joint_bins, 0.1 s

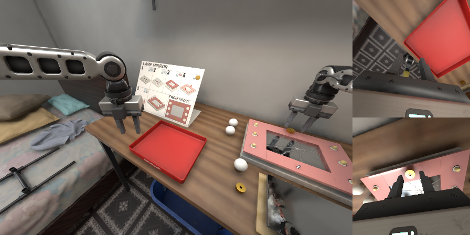R joints 103 43 -118 42 -69 85 24, 560 -455 857, 0 0 -100, -49 -87 0, 42. L joints 122 46 -117 108 110 -81 63, 421 200 901, 0 0 -100, 13 -99 0, 42. Torso joints 286. Base. Head 6 36. Camera 127 9 1176, 81 8 -58, 10 -100 0

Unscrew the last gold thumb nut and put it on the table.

126 128 128 128 128 126 128 98 128 128 128 128 128 128 128 98 128 128 128 128 128 128
